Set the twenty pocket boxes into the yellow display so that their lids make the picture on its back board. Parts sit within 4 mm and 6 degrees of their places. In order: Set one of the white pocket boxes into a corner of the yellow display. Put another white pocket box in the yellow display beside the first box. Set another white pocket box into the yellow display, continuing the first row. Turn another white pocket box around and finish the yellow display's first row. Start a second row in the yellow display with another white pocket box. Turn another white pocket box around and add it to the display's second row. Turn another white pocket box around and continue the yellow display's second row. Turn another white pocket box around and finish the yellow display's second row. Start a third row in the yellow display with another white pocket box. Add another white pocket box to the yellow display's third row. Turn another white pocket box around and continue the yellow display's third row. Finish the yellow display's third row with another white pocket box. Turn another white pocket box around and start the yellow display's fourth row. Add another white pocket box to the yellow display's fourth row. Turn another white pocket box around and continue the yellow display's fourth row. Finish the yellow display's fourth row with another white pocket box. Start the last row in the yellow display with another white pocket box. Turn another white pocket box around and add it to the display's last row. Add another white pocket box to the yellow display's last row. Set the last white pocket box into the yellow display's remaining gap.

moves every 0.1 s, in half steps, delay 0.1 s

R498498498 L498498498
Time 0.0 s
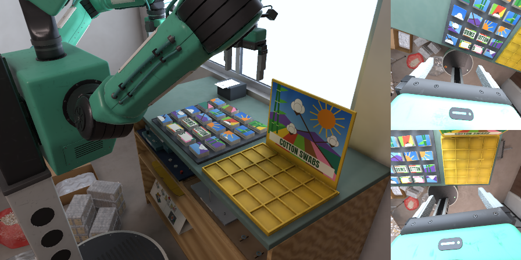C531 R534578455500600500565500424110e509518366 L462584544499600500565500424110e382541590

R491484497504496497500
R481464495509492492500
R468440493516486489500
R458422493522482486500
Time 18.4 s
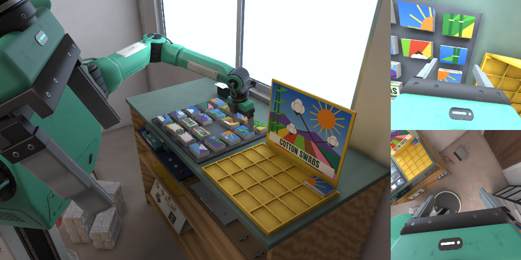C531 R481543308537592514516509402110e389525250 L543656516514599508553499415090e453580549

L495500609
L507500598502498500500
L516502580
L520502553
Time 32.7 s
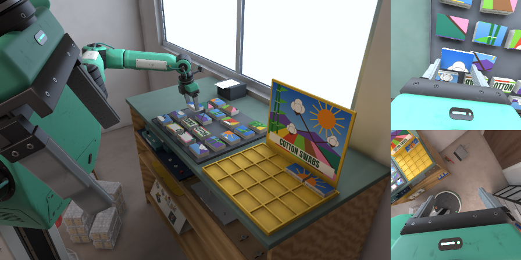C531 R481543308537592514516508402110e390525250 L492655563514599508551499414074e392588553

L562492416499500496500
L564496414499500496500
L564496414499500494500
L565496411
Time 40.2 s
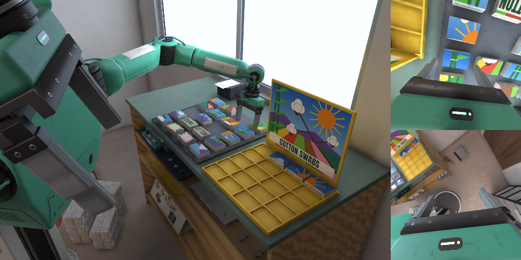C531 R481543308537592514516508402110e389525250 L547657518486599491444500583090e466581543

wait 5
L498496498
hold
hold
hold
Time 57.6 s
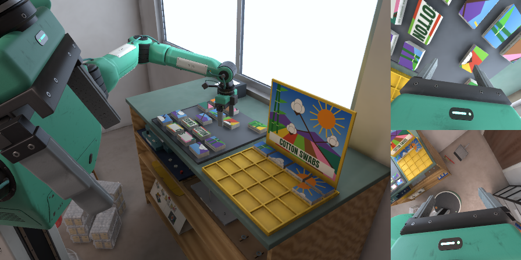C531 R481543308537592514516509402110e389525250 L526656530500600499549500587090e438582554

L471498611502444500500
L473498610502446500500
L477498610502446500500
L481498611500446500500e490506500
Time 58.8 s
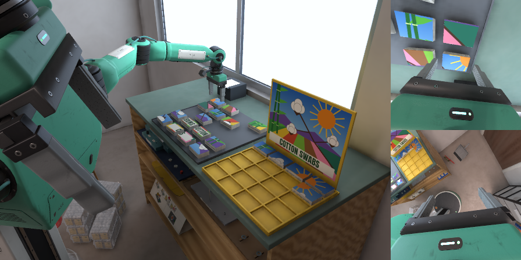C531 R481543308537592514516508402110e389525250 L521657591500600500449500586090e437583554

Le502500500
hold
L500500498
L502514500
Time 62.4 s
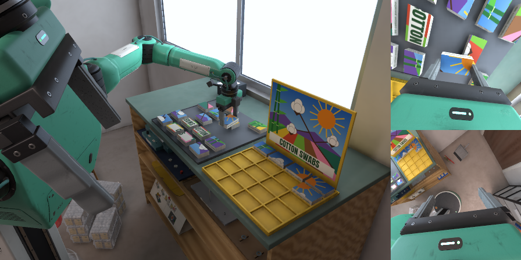C531 R481543308537592514516508402110e389525250 L530654522500600508576495565074e444582552

L538498392502562500500
L540500393502562498500
L542498393504562497500
Re502498502 L542498395504562497500e579492455
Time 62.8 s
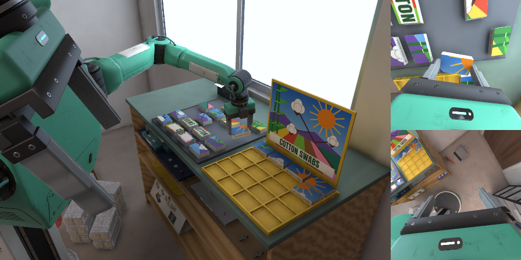C531 R481543308537592514516508402110e389525250 L539654499505600508597493524074e459581546

L542496395502562498500
L544496395502562498500
L546498394502564498500
L548498394502564498500
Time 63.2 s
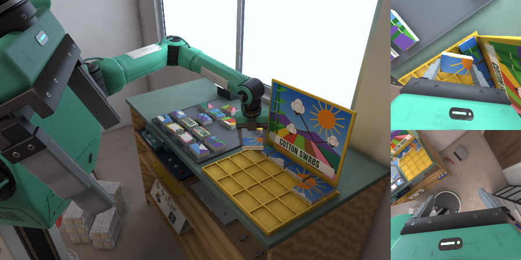C531 R481543308537592514516508402110e389525250 L549654477510599507597492478074e475580537

L549498396501562496500
L551498398499562496500e569496429
L552500401499562496500
L551502412499556496500
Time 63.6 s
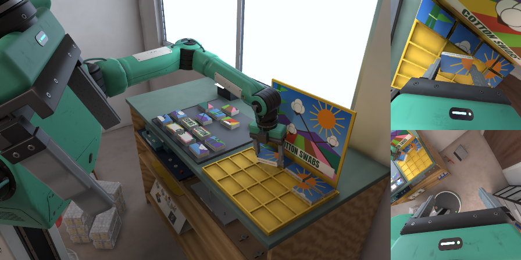C531 R481543308537592514516508402110e389525250 L560654455514599502577490437074e490580523

L546506427500548498500
L539504455500534498500
L527504479500520498500
L513502496500510498500
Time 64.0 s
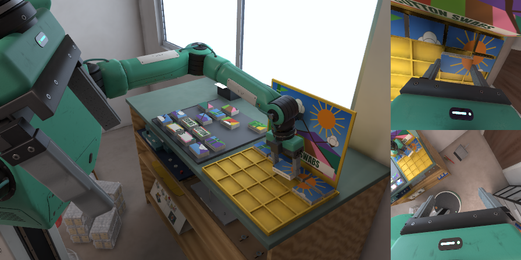C531 R481543308537592514516509402110e389525250 L569656442515599497554490416074e499581511

hold
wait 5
L498498502
hold
hold
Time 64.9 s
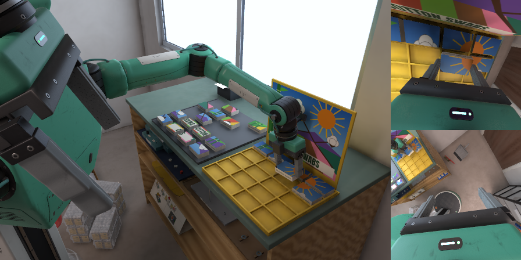C531 R481543308537592514516509402110e389525250 L570656441515599497551489415074e500582510

hold
L496514501
L496530501
L496528501
L498514500
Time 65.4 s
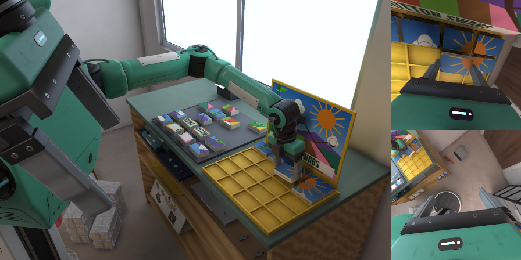C531 R481543308537592514516509402110e389525250 L570660441515599497551489415074e500583510

L494508501
L492506501500500502500
L494508503494500511500
L498510502487502521516
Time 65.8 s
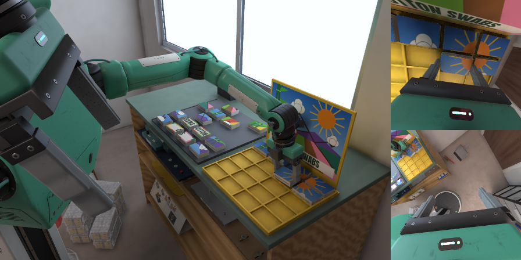C531 R481543308537592514516509402110e389525250 L570662442515599497551490415074e500584510

L500508502489502516500
hold
hold
L498494502500500500500
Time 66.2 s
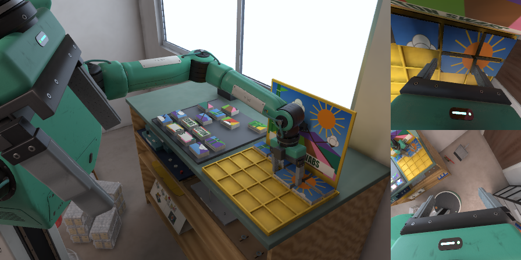C531 R481543308537592514516509402110e389525250 L570664442505599490551489415090e501587508

L496480503
L493466507500496500500
L479464520500484500500
L462470537502470500500
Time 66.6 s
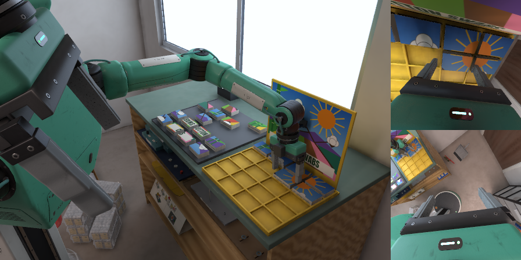C531 R481543308537592514516509402110e389525250 L569661442505599490552489415090e500585510

L445478556502456502500
L431488569500446502500e447484568
L424496576500440502500
L422498577500440502500
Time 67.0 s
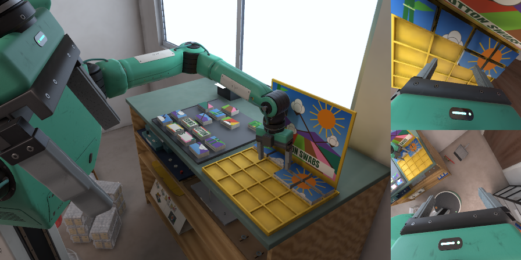C531 R481543308537592514516509402110e389525250 L559656453507600493575490434090e491582522

L420500577500438502500
L420498577500438502500
L422498577500438502500
L420498577501438504500
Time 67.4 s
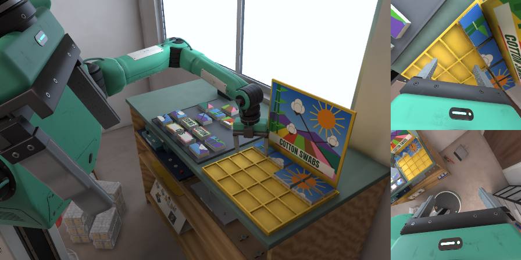C531 R481543308537592514516509402110e389525250 L542656469508600497596491474090e475581536

L420500577501438504500
L420500577500438502500
L420500577500438502500
L420498575498438502500
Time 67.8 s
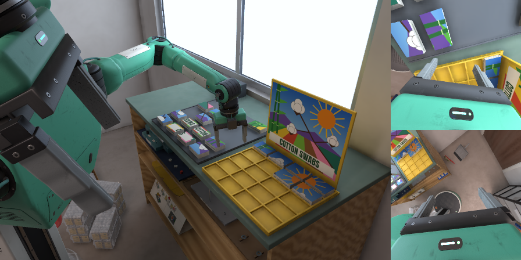C531 R481543308537592514516509402110e389525250 L526656485507600501598493519090e456582548

L420498577498438502500
L418498577498438502500
L418500575498438502500
Re502498502 L420500575498438502500e393508513
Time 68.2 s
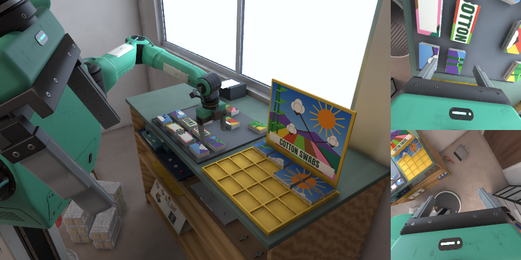C531 R481543308537592514516509402110e389525250 L509656502505600502580495560090e434582555

L420498575498438502500
L420498573498440502500
L418500575498440502500
L420498575498438502500e392504487
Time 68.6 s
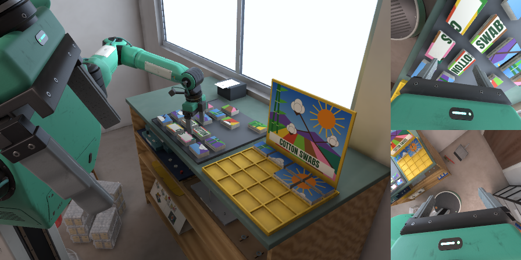C531 R481543308537592514516509402110e389525250 L493656517502600502545497589090e410583556

L420498575498438500500e397506480
L420498575500438500500e396508474
L418500575498440500500e401506469
L422500573498440500500e411504467
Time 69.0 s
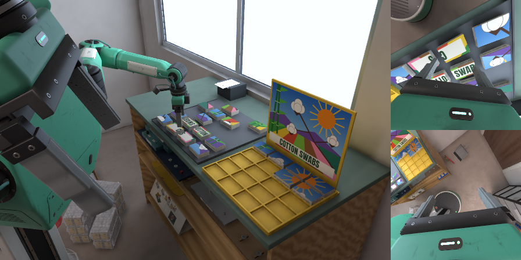C531 R481543308537592514516509402110e390525251 L476656534501600502501498600090e386585552

L429504567498444500500e425504469
L439502558500452500500e440502472
L456504540500468500500e462500480
L472504523500480500500e478500488
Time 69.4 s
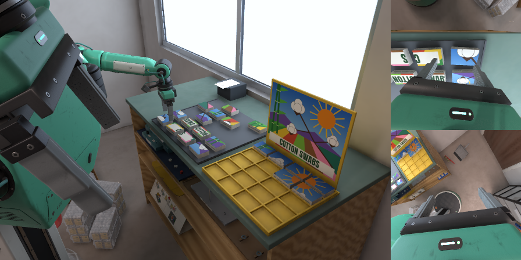C531 R481543308537592514516509402110e390525250 L461657548500600500461500592090e370585545

L488502510
L494498503
hold
hold
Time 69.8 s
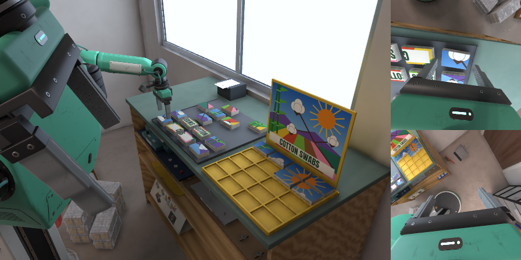C531 R481543308537592514516508402110e390525250 L458658551500600500453500588090e367585544

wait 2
L500498498
L502498498
L500498498500498500500
hold
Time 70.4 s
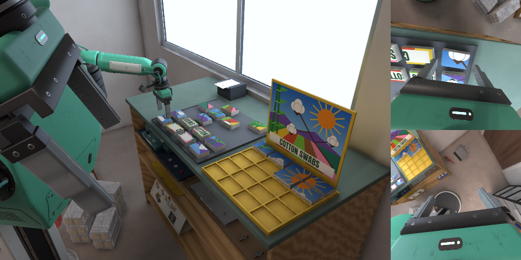C531 R481543308537592514516508402110e390525250 L458657551500600500453500588090e367585544

L498500498500500500500
hold
L500506498
L498520498
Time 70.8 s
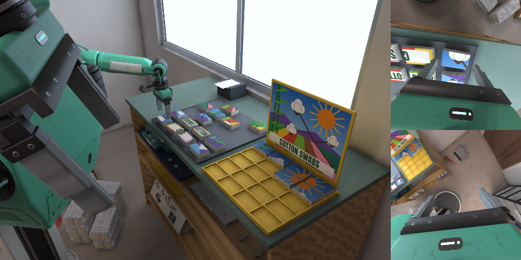C531 R481543308537592514516508402110e390525250 L458658551500600500453500588090e367585544

L498530498
L498530498e502506502
L498522498500500500497e504510501
hold
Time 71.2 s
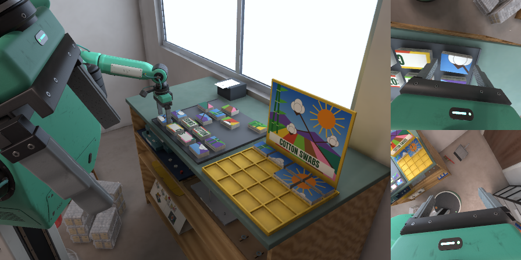C531 R481543308537592514516508402110e390525250 L458664550500600500453500588090e368586544

hold
L498498500500500500497
hold
L500498498500500500497
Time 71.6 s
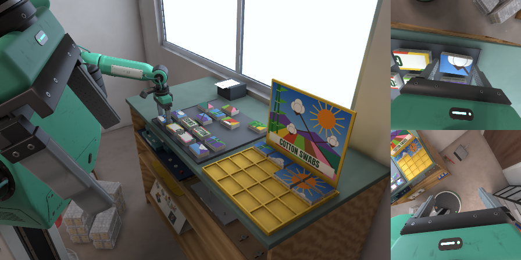C531 R481543308537592514516508402110e390525250 L458665551500600500452500588084e368586544

L500498498
L498498498500500500497
L498498500
L498498500500500498497
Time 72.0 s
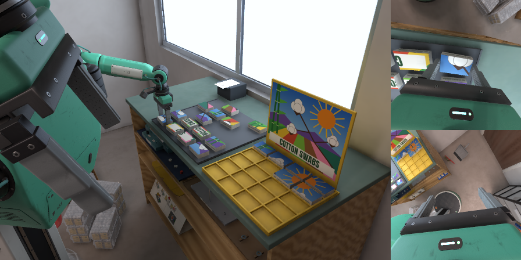C531 R481543308537592514516508402110e390525250 L458665550500600500452500588078e368586544

hold
L498498498500500500497
hold
L500498500500500500497
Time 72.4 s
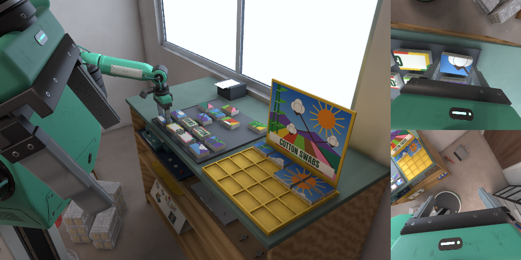C531 R481543308537592514516508402110e390525250 L458664550500600500452500588075e368586544

L500488500500502500500
L502466498
L512454486502512500500
L527456471502526502500e522496512
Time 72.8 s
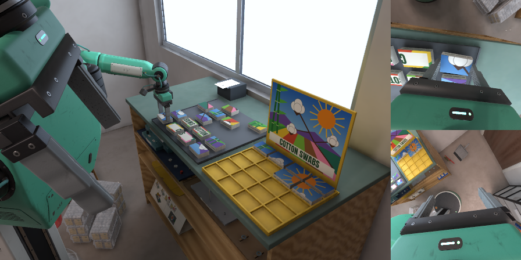C531 R481543308537592514516508402110e390525250 L458660550500600500454500589074e368586544

L547468455500542502500e545498523
L565480442501556504500e569498532
L575490432503568504500e592492537
L580496427503572504500e602492537
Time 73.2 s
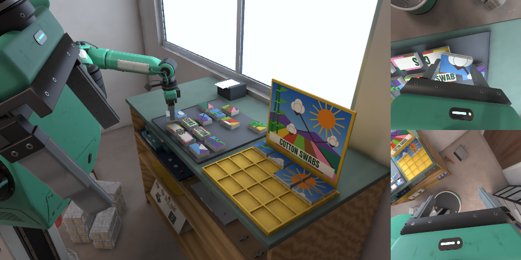C531 R481543308537592514516508402110e390525250 L469654540498600501487498599074e377585549

L580498425502572502500e609494529
L582498425502572502500e612502523
L582496426502572502500
L582498426504572501500
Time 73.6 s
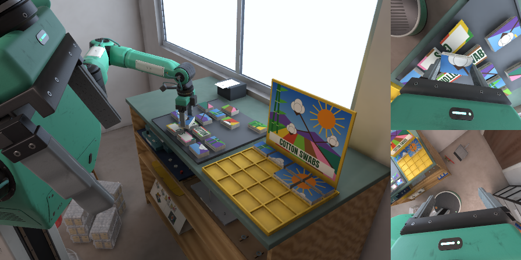C531 R481542308537592514516508402110e390525250 L487654524498600504539497592074e400584555

L580500427504572499500
L582498425504572499500
L582496425502572500500
L582496425502572500500
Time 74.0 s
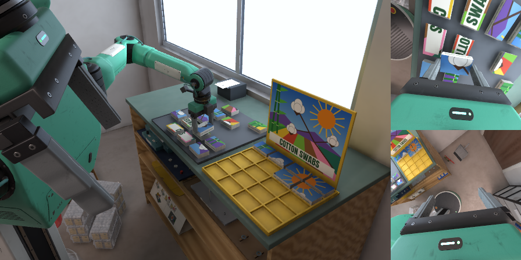C531 R481543308537592514516508402110e390525250 L504655509501600508581495559074e425582556

L582496425504572497500
L582498425504572497500
L582496426504572497500
L582496425503572495500
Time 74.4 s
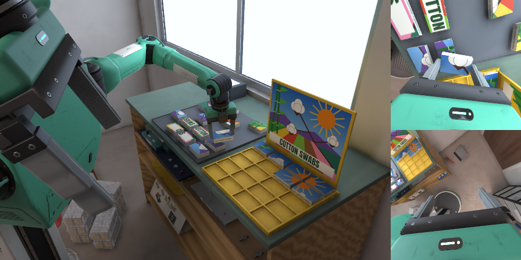C531 R481543308537592514516508402110e389525250 L522655493506600508599494510074e449582551

L582498425501572496500e592496457
L582498425501572496500e589494452
L582496425501572496500e584494448
L582498423501572496500
